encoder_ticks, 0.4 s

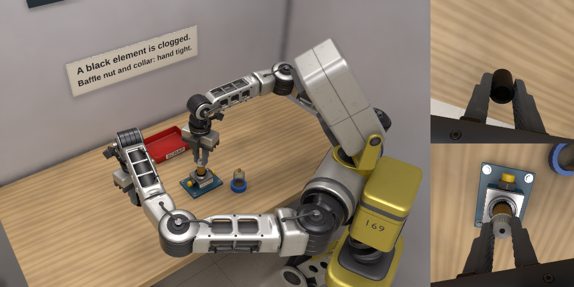R joints 102 6 -101 70 -75 85 -30, 492 13 113, 0 0 -100, -100 -4 0, 21. L joints 92 40 -80 73 88 -101 21, 539 262 137, 0 0 -100, -19 -98 0, 25. Torso joints 366. Base. Camera -87 854 1047, 40 -65 -65, -85 -53 1
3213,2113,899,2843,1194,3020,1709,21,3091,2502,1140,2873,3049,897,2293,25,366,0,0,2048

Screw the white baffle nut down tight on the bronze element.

3235,2109,864,2846,1227,2995,2340,13,3091,2502,1140,2873,3049,897,2293,19,366,0,0,2048
